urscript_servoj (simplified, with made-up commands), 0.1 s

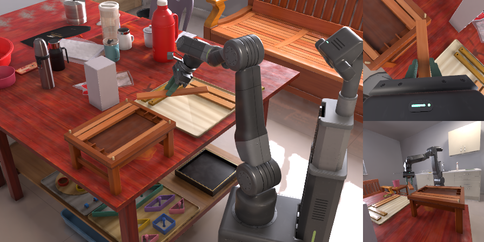R joints 43 24 76 32 63 99, 491 -330 217, 55 13 -82, 42 -90 14, 31. Torso joints 295. Base. Camera -37 1224 1201, 24 -79 -57, -96 -28 -1
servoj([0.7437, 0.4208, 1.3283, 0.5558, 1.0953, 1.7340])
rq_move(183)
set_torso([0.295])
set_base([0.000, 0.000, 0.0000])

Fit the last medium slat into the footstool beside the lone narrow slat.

servoj([0.6601, 0.3809, 1.3693, 0.5660, 1.1162, 1.6646])
rq_move(209)
